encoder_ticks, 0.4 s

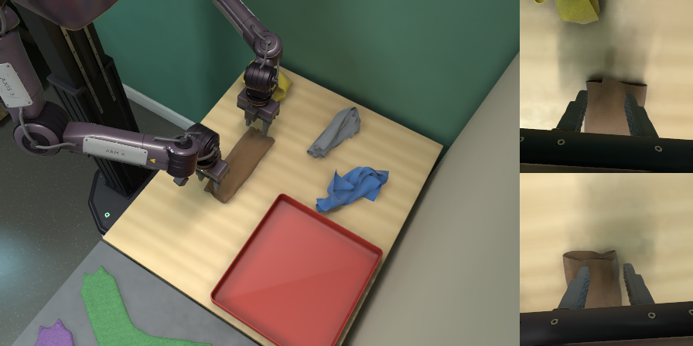R joints 12 13 -35 76 -58 -67 -1, 394 -76 853, 0 3 -100, -100 1 0, 42. L joints 6 16 -22 78 -57 -68 -14, 403 149 849, -1 -3 -100, 100 0 -1, 46. Torso joints 947. Base. Camera 799 -510 1957, -24 42 -88, 85 53 2
2182,2198,1654,2912,1391,1281,2038,42,2118,2227,1801,2934,1400,1278,1885,46,947,0,0,2048

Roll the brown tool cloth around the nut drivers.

2190,2203,1610,2896,1440,1288,2026,42,2134,2237,1757,2905,1454,1295,1867,34,947,0,0,2048
